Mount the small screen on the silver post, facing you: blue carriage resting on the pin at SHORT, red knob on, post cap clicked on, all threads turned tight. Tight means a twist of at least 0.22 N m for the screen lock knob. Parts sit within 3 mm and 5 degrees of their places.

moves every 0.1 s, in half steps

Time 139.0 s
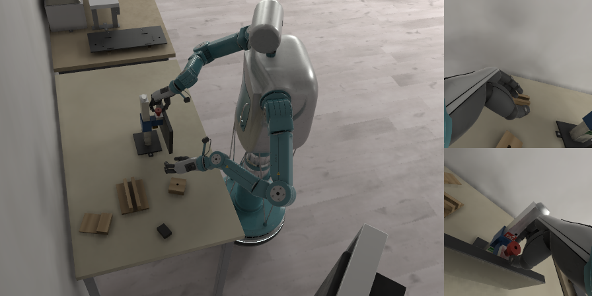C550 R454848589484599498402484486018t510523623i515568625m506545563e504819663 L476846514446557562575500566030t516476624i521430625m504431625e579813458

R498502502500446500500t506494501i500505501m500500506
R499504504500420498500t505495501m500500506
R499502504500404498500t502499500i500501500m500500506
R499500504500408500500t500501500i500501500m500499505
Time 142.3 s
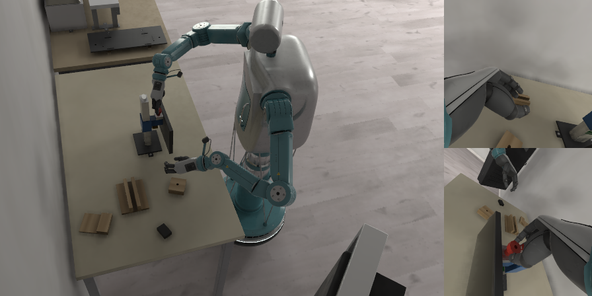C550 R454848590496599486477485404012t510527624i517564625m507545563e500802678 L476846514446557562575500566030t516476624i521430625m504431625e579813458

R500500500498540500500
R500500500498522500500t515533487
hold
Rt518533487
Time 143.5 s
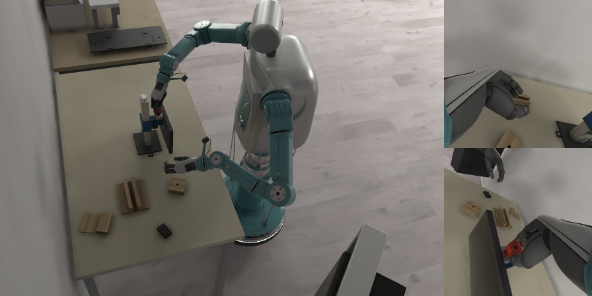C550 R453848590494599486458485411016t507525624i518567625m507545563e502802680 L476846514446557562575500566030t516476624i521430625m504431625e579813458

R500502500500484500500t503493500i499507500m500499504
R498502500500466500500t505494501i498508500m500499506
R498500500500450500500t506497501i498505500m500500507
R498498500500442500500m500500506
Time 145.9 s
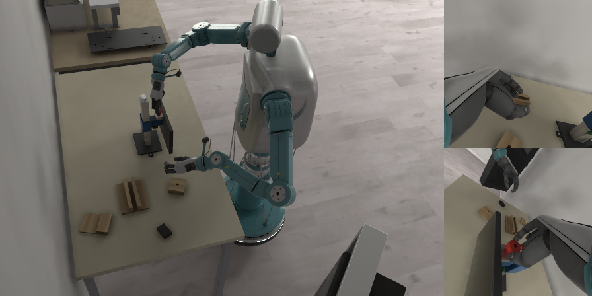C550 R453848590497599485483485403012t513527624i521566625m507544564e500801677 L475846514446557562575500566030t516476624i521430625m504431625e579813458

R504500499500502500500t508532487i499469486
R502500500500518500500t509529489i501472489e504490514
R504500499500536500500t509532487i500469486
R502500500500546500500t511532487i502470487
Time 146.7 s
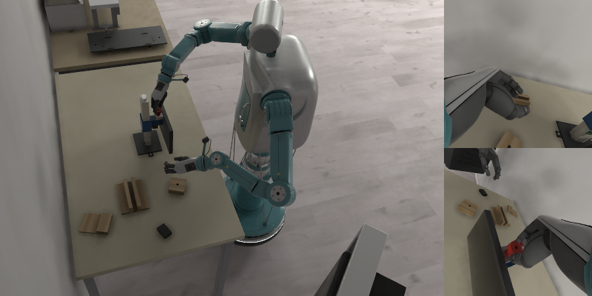C550 R454848590492599486453484413012t508527623i515565625m507545562e502801681 L476846514446557562575500566030t516476624i521430625m504431625e579813458

Rt518533487i505473489
hold
hold
Rt518534486i504472488
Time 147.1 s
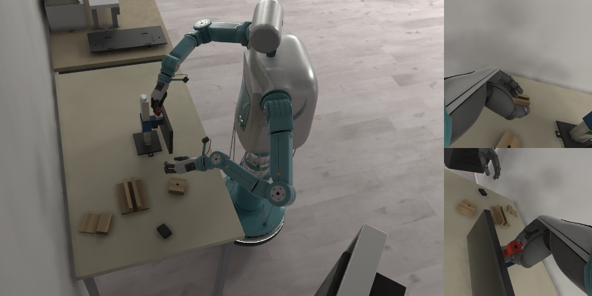C550 R453848590492599487453485413012t509527624i517565625m507545562e502801681 L476846514446557562575500566030t516476624i521430625m504431625e579813458

hold
Lt499504501i499494501m500503498
Rt519534485 Lt499515502i498483502m500516487
Lt500526501i496472500m501523470
Lt501528499i495473498m501519461
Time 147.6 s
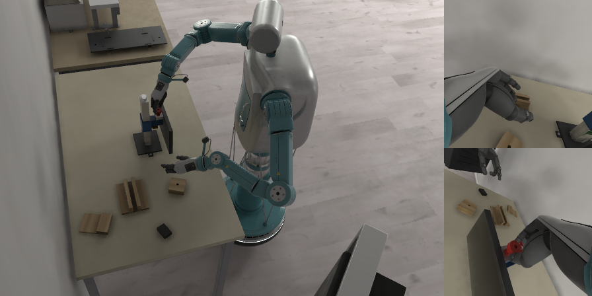C550 R453848590492599487453485413012t510528624i516565625m507545562e502801681 L475846514446557562575500566050t515495626i518408627m505451603e579813458

Lt500523497i496481496m502510467
hold
Rt519533485i504472488 Lm500502493
Lm500500495
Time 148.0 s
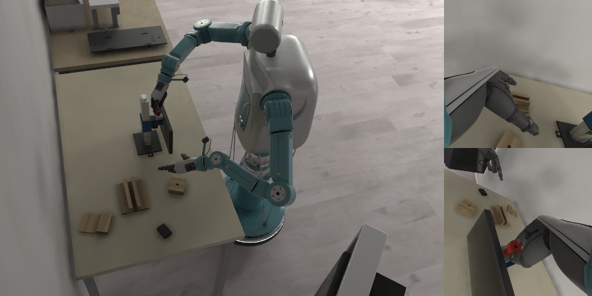C550 R453848590492599487453485413012t512527624i516565625m507545562e502800681 L475846514446557562575500566071t515512623i515395624m506457577e579813458

hold
Rt517534486i505473489
hold
hold
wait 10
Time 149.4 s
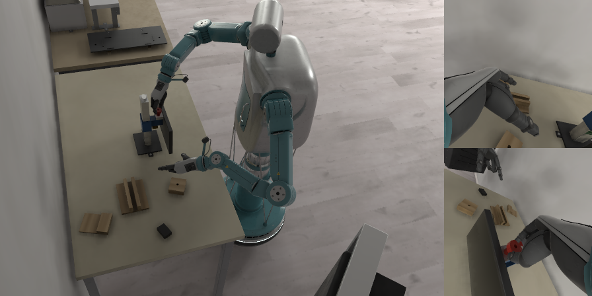C550 R453848590492599487453485413013t515527624i517565625m507545562e502800681 L475846514446557562575500566072t515512623i515394624m506456574e579813458

Le505512507
Le518534524
Le528550538
Rt516533485 Le530556548
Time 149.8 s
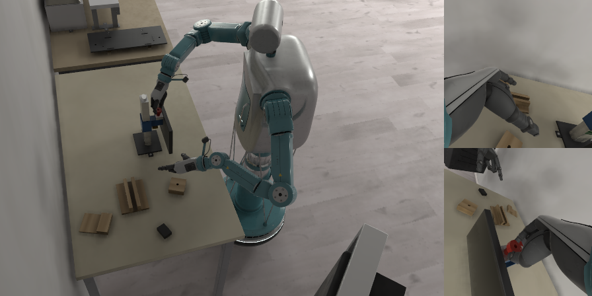C550 R453848590492599487453485413012t515528624i517565625m507545562e502801681 L475846514446557562575500566072t515512623i515394624m506456574e582819462

L500500500e527556555
Le523556559
Le522556565
Le517554572
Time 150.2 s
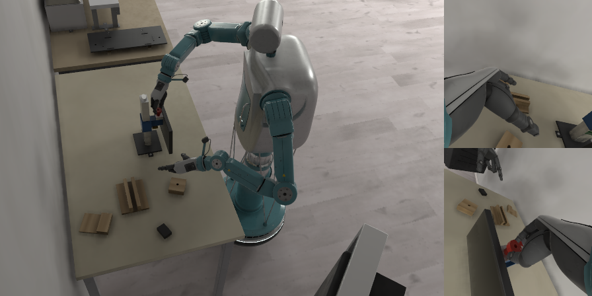C550 R453848590492599487453485413012t515528624i517566625m507545562e502800681 L475846514446557562575500566072t515512623i515394624m506456574e588831475

Le512552577
Le507550582
Le501546587
Le496540592
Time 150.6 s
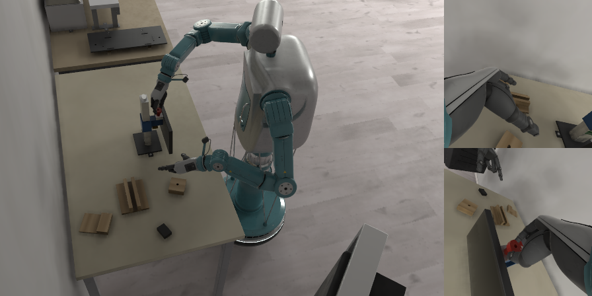C550 R453848590492599487453485413012t516528624i517566625m507545562e502801681 L475846514446557562575500566072t515512623i515394624m506456574e590842492

Le494526566
Rt515533486i504471488
hold
hold
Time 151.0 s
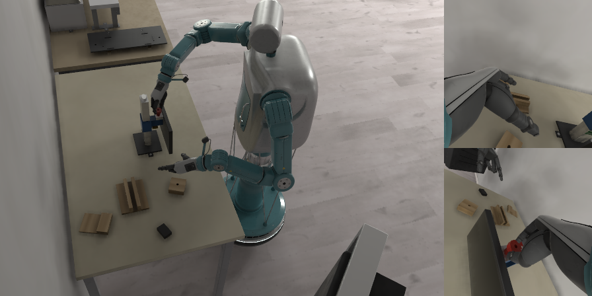C550 R453848590492599487453485413012t516528624i515566625m507545562e502800681 L475846514446557562575500566072t515512623i515394624m506456574e589845500

Ri505472489
hold
hold
Rt511531487i501468485
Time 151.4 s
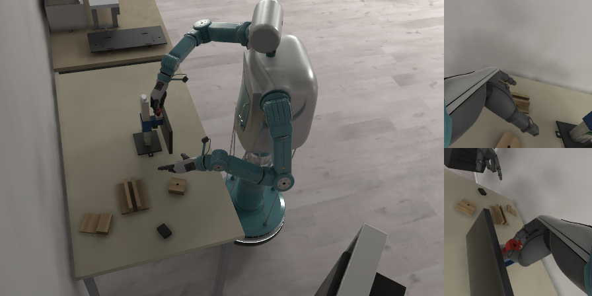C550 R453848590492599487452485414012t520528624i522566626m507545562e502800681 L475846514446557562575500566072t515512623i515394624m506456574e589845500

Ri500467484
hold
Rt512532486i504471488
hold
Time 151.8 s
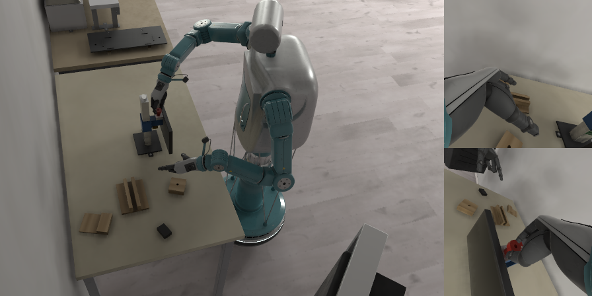C550 R453848590492599487453485413012t518528624i516566625m507545562e502800681 L475846514446557562575500566072t515512623i515394624m506456574e589845500

hold
Ri501468485
hold
hold
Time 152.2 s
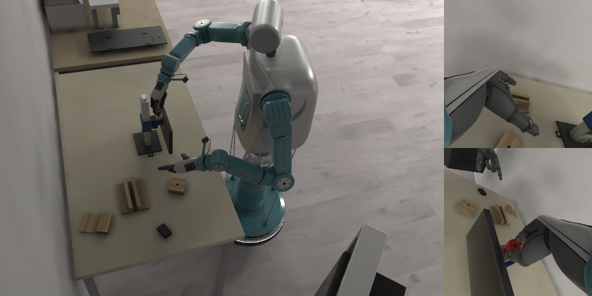C550 R453848590492599487452485413012t519528624i516566625m507545562e502800681 L475846514446557562575500566072t515512623i515394624m506456574e589845500

Rt507518494i502482494 L503510481t500490502i500511502
Rt502502500i503497500 L506520463t500485502i500517502
Rt502499500i503501500 L509532442t500485501i500516501
Rt503499500i502502500 L509540428t500489500i500512500
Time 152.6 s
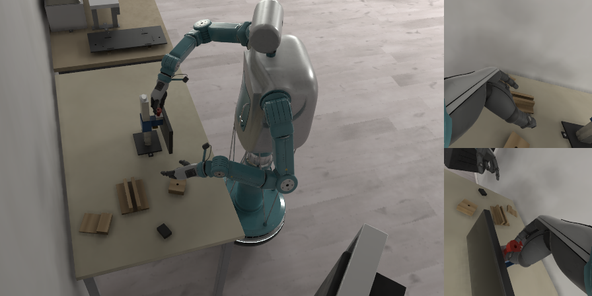C550 R453848590492599487452485413015t517525624i518567626m507545562e502800681 L476850506446557562575500566051t515499625i515410625m506456574e592843495

Rt503499500i501502500 L509544416t500491500i500505500
R500496500t502499499i501502500 L511546411t500495500i500505500
R500480500t500494499i500506500m500499504 L511548411t500496500i500504500
R500462500t497493500i498505500m500499506 L513550411t500497500
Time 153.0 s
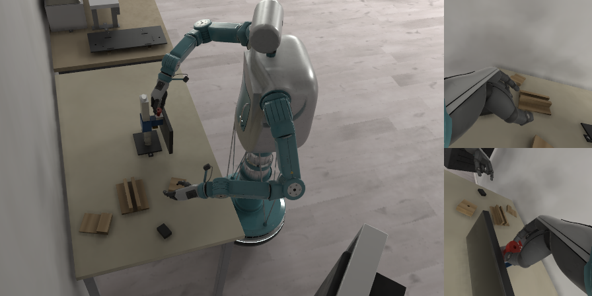C550 R454846590492599486452484414019t520523624i519570626m507545563e502800681 L479860488446557562575500566039t515491625i516417625m506456574e595834482

R500456510t496496501i497503500m500500506 L511548411
R497460523m499500506 L511548411t500502500e487452441
R495474545t498501500m499500505 L510548409t500496500i500506500m500500499e482482472
R492488568i499500500m500499505 L510548409t500500499i500501500m500501500e475518508
